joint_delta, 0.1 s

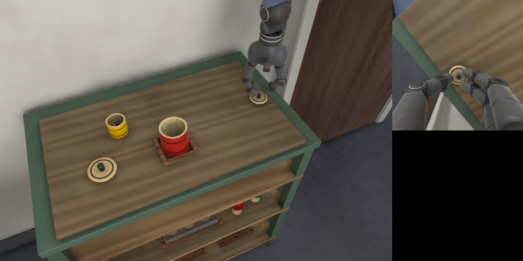R joints 99 72 -119 112 -70 -5 133, 601 -529 72, 0 0 -100, 100 -8 0, 16, tips 0 -20 177, 15 18 178, -15 18 178. Torso joints 783. Base. Camera 667 235 746, 12 -64 -76, -99 -16 -2

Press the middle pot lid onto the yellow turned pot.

R494498500495506498497501t500500500i500500500m500500500 B500500500
